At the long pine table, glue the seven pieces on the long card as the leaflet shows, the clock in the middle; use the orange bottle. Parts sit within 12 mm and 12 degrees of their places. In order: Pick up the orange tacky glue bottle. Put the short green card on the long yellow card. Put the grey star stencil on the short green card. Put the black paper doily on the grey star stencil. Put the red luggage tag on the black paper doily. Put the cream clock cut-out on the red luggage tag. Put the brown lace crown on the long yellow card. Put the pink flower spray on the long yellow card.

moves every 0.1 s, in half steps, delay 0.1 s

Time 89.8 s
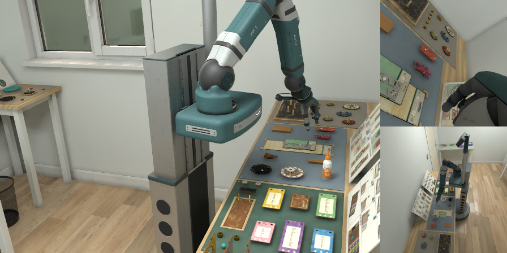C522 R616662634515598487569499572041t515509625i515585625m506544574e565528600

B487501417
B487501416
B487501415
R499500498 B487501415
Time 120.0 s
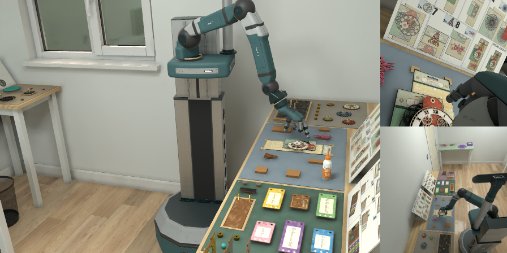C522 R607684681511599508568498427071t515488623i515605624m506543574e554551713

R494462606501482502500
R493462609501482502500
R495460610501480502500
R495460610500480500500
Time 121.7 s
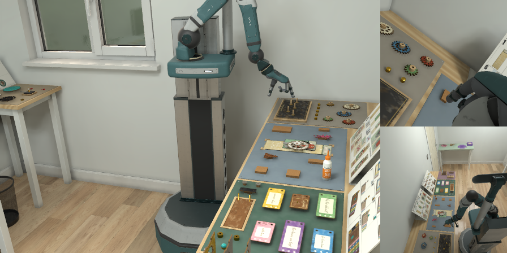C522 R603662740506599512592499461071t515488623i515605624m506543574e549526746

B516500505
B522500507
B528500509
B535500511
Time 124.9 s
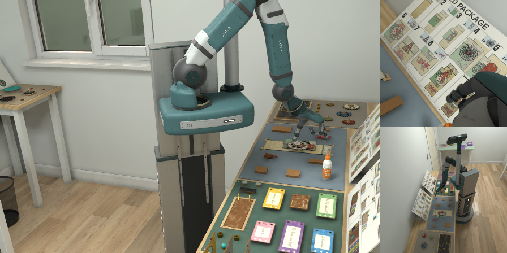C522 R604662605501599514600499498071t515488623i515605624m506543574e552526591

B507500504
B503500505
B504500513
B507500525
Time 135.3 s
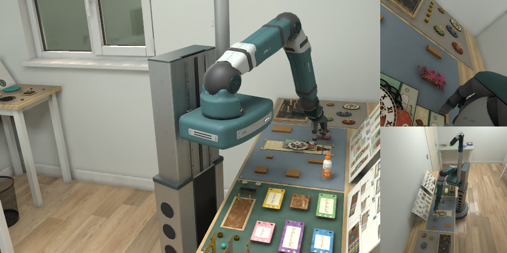C522 R629689662506600497569498573035t515513625i515581626m506543574e579559613

R512494524497492497500t500497500i500503500
R523488551495484491500
R533484571494478489500
R536482582491476489500
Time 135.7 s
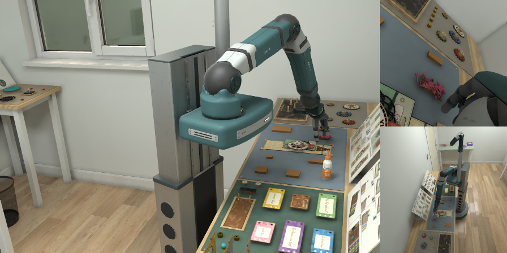C522 R634688671511599495561497579038t515510625i515584626m506543574e578562615

R535482580491478489500
R531484573494480489500
R525486559495484491500
R518490544496488493500
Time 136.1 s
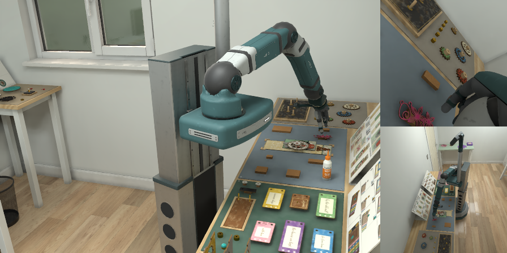C522 R641684686518598491549499587039t515510625i515584626m506543574e577569619

R510494525
hold
hold
hold
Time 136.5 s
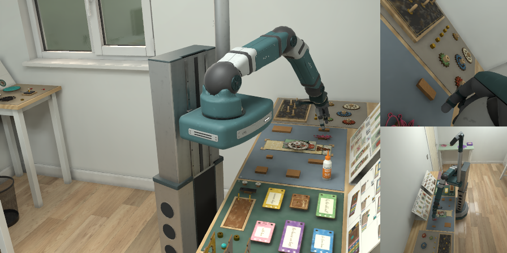C522 R642684689520598491546498589039t515510625i515584626m506543574e577572620

R499518498
R497538497
R497546497
R499540498
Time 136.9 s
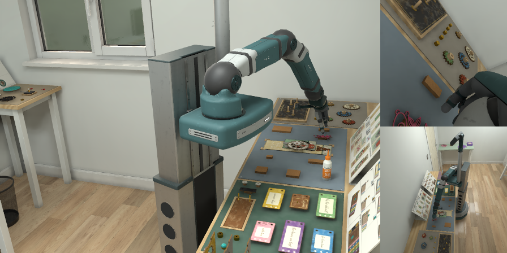C522 R642690689520598491547498588039t515510625i515584626m506543574e578576620

R499534498
R499528498
R500522500
R500518500
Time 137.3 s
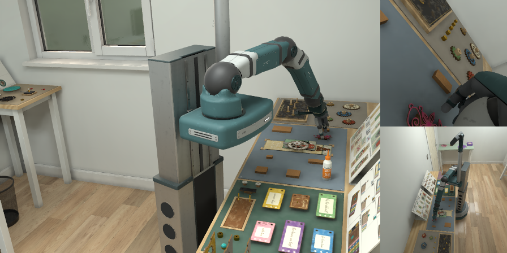C522 R642696689520598491547498588039t515510625i515584626m506543574e578582621

hold
hold
hold
R499500498499498498500t500504500i500496500
hold
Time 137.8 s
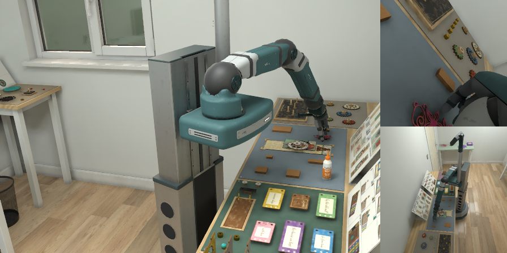C522 R642697689520598492546498589039t515510625i515584626m506543574e578583621

R500500500500500500500i500496500
Rt500503500i500495500
Rt500503500i500495500
Rt500503500i500495500
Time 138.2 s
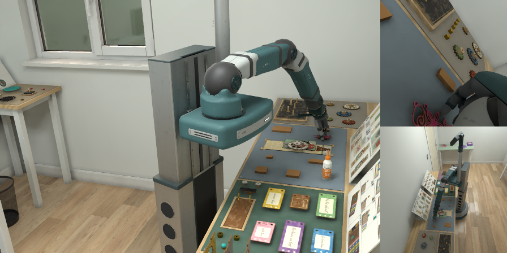C522 R642697689521597491546498589031t515514625i515578626m506543574e578583621

Rt500504500i500494500
Rt500504500i500494500
Rt501502499i501497499
Rt501503499i501497499m500500498
Rm500500497
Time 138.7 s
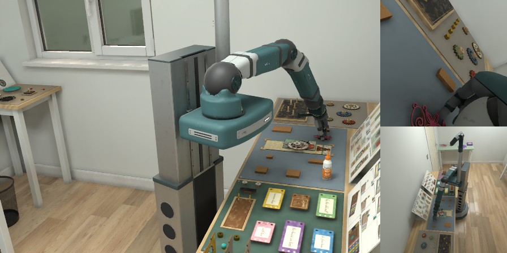C522 R642697689521597491546498589028t515516624i515574625m506543574e578583621

Rt500503500
Rm500500498
hold
hold
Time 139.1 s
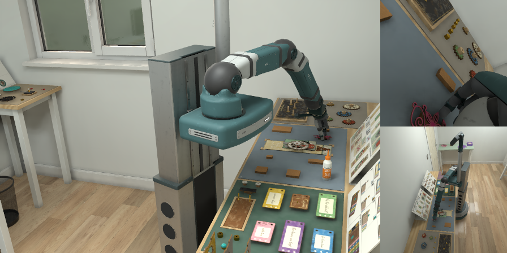C522 R642697689521597491546498589028t515516625i516574625m506543571e578583621

R499486498
R495472497
R483460483
R470460470
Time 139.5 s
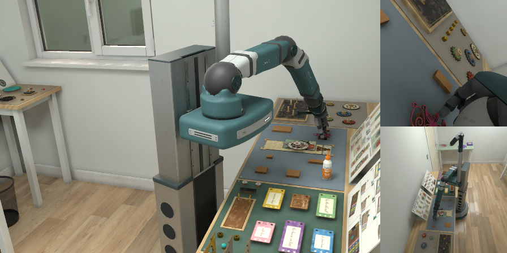C522 R641693687521597491546498589028t515516625i516574625m506543571e578577620

R464470462
R465484464
R481494477
R494500492
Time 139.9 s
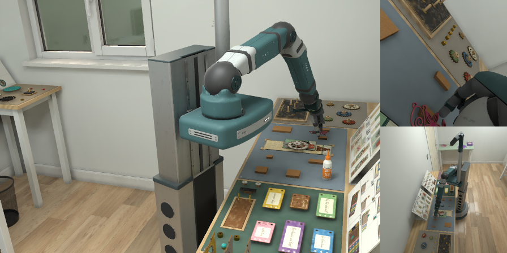C522 R634688681521597492546498589028t515516625i516574625m506543571e577567619

R499502498
hold
hold
B497500497
B491500491
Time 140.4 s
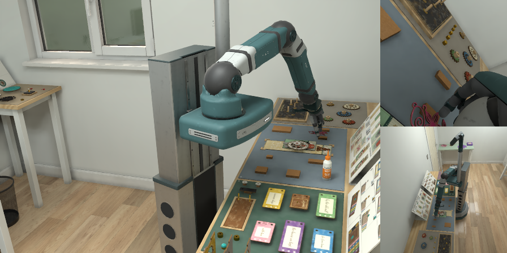C522 R634688680521597491546498589028t515516625i516574625m506543571e576567619

B484500484
B477500478
R499500498 B470501472
R500500497 B464501465
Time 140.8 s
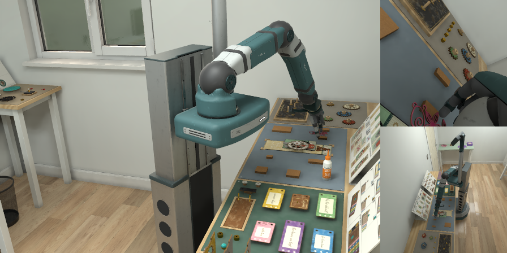C522 R634688679520597490550498586028t515516625i516574625m506543571e573567621

B458502460
B452502455
B447502450
B443503446
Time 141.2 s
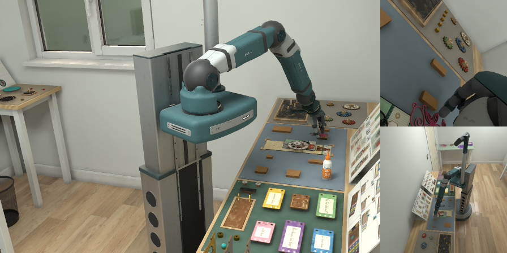C522 R633688675519597488561498579028t515516625i516574625m506543571e565567625

R502500499 B438503440
B435504438
B431504435
B429505432
